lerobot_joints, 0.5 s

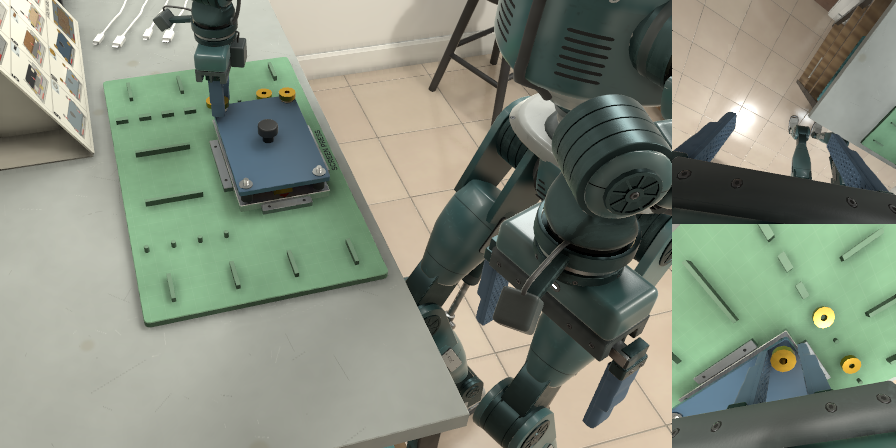R joints 68 83 -83 111 -98 78 -113, 369 -416 66, 0 0 -100, -64 -77 0, 34. L joints 124 53 -110 83 -71 100 -152, 488 343 319, 0 0 -100, 0 -100 0, 110. Torso joints 385. Base. Camera 864 553 842, -44 -57 -70, -81 58 3
{"right_j1.pos": 68.0, "right_j2.pos": 83.5, "right_j3.pos": -82.6, "right_j4.pos": 110.7, "right_j5.pos": -97.6, "right_j6.pos": 77.5, "right_j7.pos": -112.5, "right_grip.pos": 31, "left_j1.pos": 124.3, "left_j2.pos": 53.0, "left_j3.pos": -110.2, "left_j4.pos": 83.1, "left_j5.pos": -71.0, "left_j6.pos": 100.2, "left_j7.pos": -151.8, "left_grip.pos": 100, "t1.pos": 384.7, "forward.pos": 0.0, "left.pos": 0.0, "turn_left.pos": 0.0}

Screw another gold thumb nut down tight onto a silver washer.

{"right_j1.pos": 66.5, "right_j2.pos": 83.6, "right_j3.pos": -81.0, "right_j4.pos": 110.8, "right_j5.pos": -97.7, "right_j6.pos": 77.5, "right_j7.pos": -162.3, "right_grip.pos": 31, "left_j1.pos": 124.3, "left_j2.pos": 53.1, "left_j3.pos": -110.2, "left_j4.pos": 83.1, "left_j5.pos": -71.0, "left_j6.pos": 100.2, "left_j7.pos": -151.8, "left_grip.pos": 100, "t1.pos": 384.7, "forward.pos": 0.0, "left.pos": 0.0, "turn_left.pos": 0.0}
